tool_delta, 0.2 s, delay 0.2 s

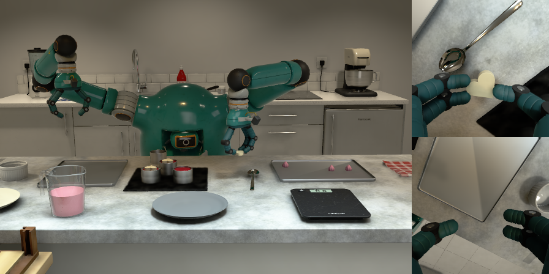R -464 258 1612, 0 100 -1, -83 0 -56, 55, tips 0 -36 135, 12 36 135, -12 36 135. L 101 366 1480, 0 100 0, -75 0 -66, 26, tips 0 23 129, 12 -20 131, -12 -19 131. Base. Camera 448, 0 21 98, 100 1 0

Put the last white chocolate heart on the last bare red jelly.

R500500500500500500499t500500500i500500500m500500500 L458582500499500565497t500498499i500502500m500502500 B500500500
